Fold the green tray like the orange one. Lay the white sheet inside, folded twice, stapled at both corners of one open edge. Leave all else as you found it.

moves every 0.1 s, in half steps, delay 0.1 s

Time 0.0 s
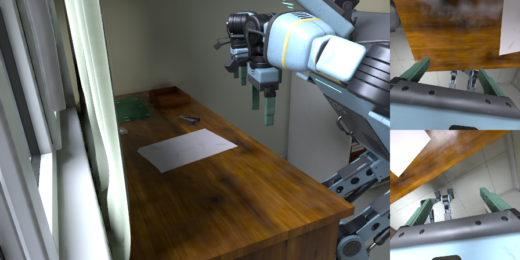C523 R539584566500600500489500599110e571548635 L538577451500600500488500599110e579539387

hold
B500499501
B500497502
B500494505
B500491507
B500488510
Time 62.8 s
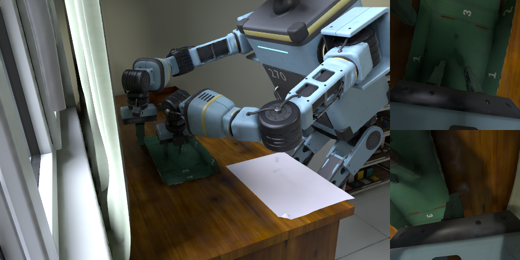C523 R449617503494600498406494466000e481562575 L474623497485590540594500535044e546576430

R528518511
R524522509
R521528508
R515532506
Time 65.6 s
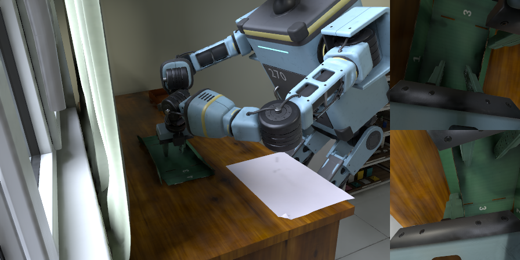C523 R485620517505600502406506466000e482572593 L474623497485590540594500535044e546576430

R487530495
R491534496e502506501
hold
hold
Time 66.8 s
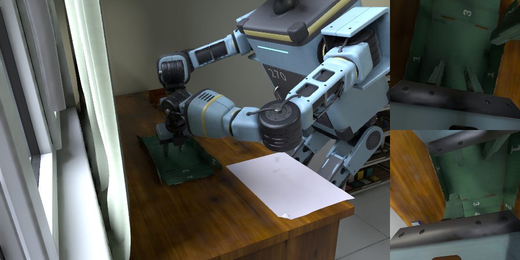C523 R482613516505600502406505466000e481568591 L474623497484590540593500536044e546576430

hold
R500498504500500500522
R513486527
R529474554499500502539
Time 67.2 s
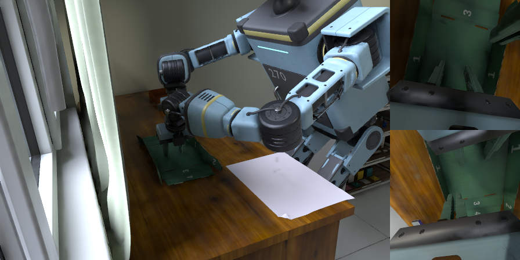C523 R483612517505600502406505466014e481568592 L474623497485590540593500536044e546576430

R538480574499500504500
R543496583499500504519
R545510585
R542524580499500502500e521504581
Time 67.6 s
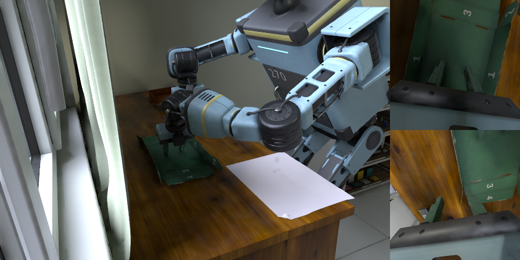C523 R492609532502600500406502466054e482567606 L474623497485590540593500536044e546576430

R529556554
R506578524499500502500
R461558500
R425522484
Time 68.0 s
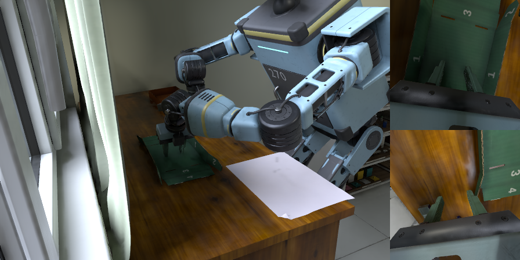C523 R496621542500600500406500466054e486571619 L474623497485590540593500536044e546576430

R417504464
R433502451
R461502440
R484500434500500500492
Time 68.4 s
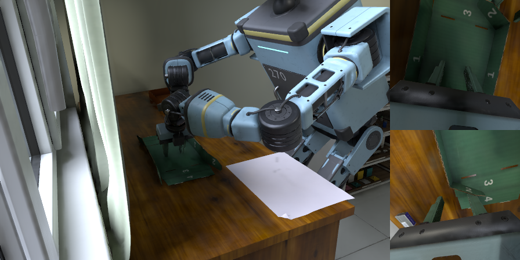C523 R481622534500600500406500466054e485571613 L474623497485590540593500536044e546576430

R501500436e489498438
R508502445500500500477
R516502463
R519502477499502502480
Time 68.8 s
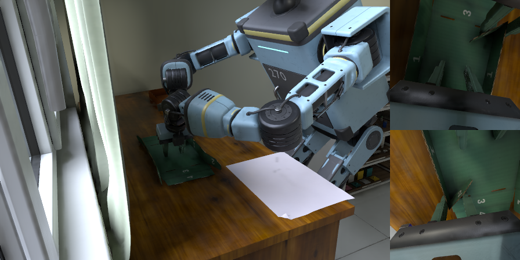C523 R482621522501600501406501466027e483571600 L474623496484590540593501536044e546576430

R518502492
R512502496
R507502503
R500500504499500497505
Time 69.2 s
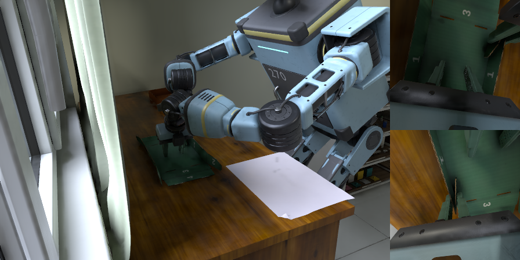C523 R486621520499600500406500466013e483572597 L474623496484590540593500536044e546576430

R496482505
R493460506500500500505
R476442506
R457442505500500500504
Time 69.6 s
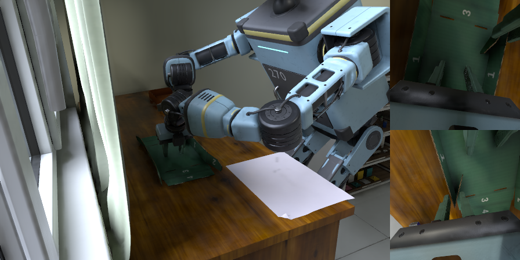C523 R485615521500600500406500466023e482571598 L474623496484590540593500536044e546576430

R425462499
R400488494501500498505
R386500491
R384502490500500500503
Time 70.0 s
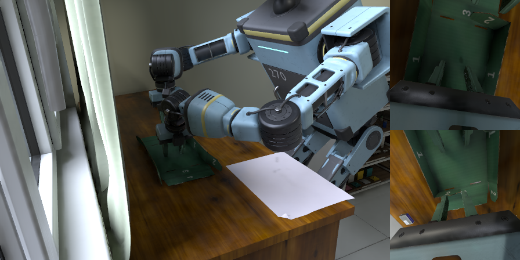C523 R468609521501600500406501467032e480565597 L474623496484590540593500536044e546576430

R384502490e493474463
R386504491
R390506490
R397512491
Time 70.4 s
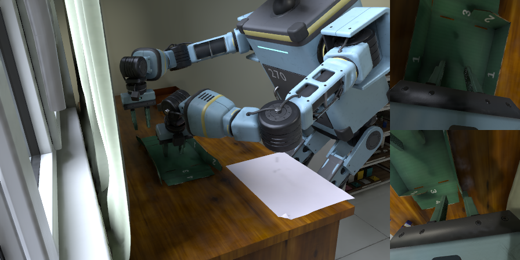C523 R444609519501600500406501467035e479560589 L474623496484590540593500536044e546576430

R423542494
R454580497499500502520
R496576509
R536538524
